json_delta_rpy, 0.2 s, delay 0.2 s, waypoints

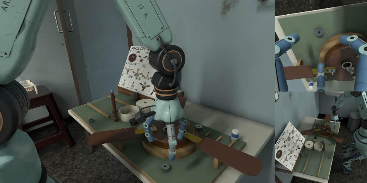R 300 -179 869, 0 1 -100, 76 65 0, 91, tips 0 -59 147, 45 26 147, -44 25 147. Base. Camera -77 -395 1198, 72 60 -35, 62 -78 -8

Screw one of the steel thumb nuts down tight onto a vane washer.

{"arm": {"position": {"x": -15.6, "y": 0.5, "z": -38.0}, "rotation": {"roll": -0.3, "pitch": 0.3, "yaw": 6.9}, "grip": 0.42, "thumb": {"thumb_x": 0.0, "thumb_y": 13.5, "thumb_z": 0.0}, "index": {"index_x": -16.8, "index_y": -9.4, "index_z": 0.0}, "middle": {"middle_x": 16.5, "middle_y": -9.0, "middle_z": 0.0}}, "base": {"forward": 0.1, "left": 0.2, "turn_left": 0.0}}
